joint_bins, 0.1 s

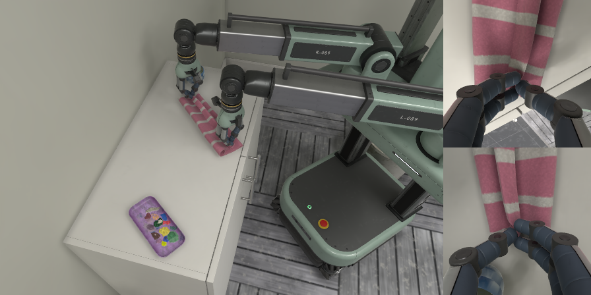R joints 30 96 177 1 -96 -30, 570 -463 33, 2 0 -100, 100 0 2, 0, tips 0 -9 146, 12 4 147, -12 3 146. L joints -37 96 212 -1 -96 44, 557 -206 33, 1 1 -100, -99 -12 -1, 0, tips 0 7 146, 12 -4 147, -12 -5 148. Torso joints 501. Camera 900 336 835, -30 -52 -80, -86 51 -1

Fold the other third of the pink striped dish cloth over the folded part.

128 128 128 128 128 128 0 128 128 128 128 128 128 128 128 128 128 128 128 128 128 128 0 128 128 128 128 128 128 128 128 128 128
